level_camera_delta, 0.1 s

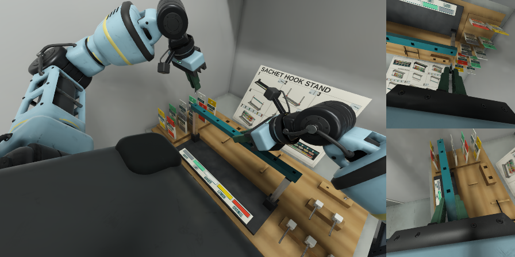R 142 321 326, -44 71 55, 78 0 62, 21. L 8 235 491, 27 93 26, -63 -3 78, 9. Base. Head 51 41. Camera 1390, 0 66 75, 100 0 0

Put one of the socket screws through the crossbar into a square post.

R500505500500500500479 L500500500500500500492 B500500500 E500500
